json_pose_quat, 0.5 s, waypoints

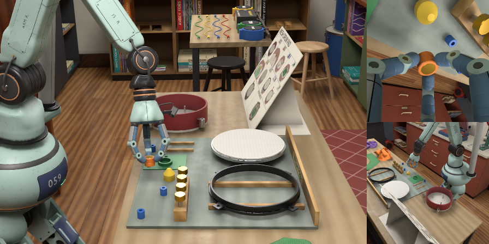R 394 -51 935, 18 -32 -93, 46 -81 36, 24, tips 0 -21 145, 17 9 145, -17 10 145. Base. Camera 938 -1162 1538, -34 86 -38, 93 36 -3
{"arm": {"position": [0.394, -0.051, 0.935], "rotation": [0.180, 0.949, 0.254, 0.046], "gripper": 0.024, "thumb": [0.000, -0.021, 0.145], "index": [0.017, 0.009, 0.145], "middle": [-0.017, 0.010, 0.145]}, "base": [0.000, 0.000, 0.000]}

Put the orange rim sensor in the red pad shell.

{"arm": {"position": [0.392, -0.004, 0.967], "rotation": [0.143, 0.920, 0.347, 0.114], "gripper": 0.010, "thumb": [0.000, -0.015, 0.143], "index": [0.010, 0.006, 0.142], "middle": [-0.011, 0.007, 0.142]}}
